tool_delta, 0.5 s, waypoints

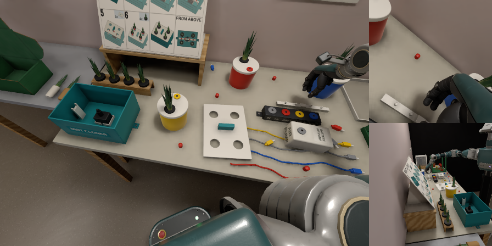R 479 459 435, -2 99 -13, 18 14 97, 24, tips 15 28 124, 23 67 125, 6 67 126, -10 40 67, -21 39 59. Base. Head -22 57. Camera 557, 0 84 54, 100 0 0

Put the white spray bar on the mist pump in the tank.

R474511545501501500501t501501500i500499500m501499499r500500500l499500500 B500500500 E500500
